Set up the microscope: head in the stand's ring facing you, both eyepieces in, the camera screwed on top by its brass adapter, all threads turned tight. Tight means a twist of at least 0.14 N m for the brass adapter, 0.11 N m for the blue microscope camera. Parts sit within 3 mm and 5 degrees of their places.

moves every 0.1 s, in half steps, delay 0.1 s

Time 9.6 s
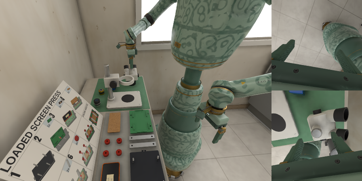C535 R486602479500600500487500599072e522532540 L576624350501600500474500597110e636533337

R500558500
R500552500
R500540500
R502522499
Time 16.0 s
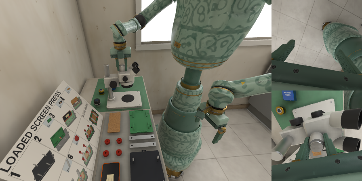C535 R475586430501600499600499507034e502530497 L576624350501600500474500597110e636533337

R502502499
R502504501
R502502501
hold
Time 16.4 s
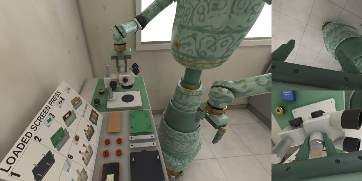C535 R475587430500600499600500507034e503531497 L576624350501600500474500597110e636533337

hold
R500492500
hold
hold
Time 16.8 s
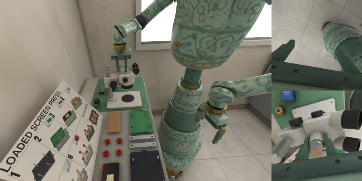C535 R475587430501600499600499507034e503531497 L576625350501600500474500597110e636533337

hold
R502500499501500502532
hold
hold
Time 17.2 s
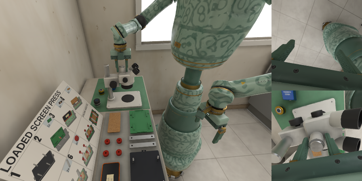C535 R475587429500600499600500507057e503531497 L576624350501600500474500597110e636533337

R501500502499500498500
R501498502
R501478502
R499448504
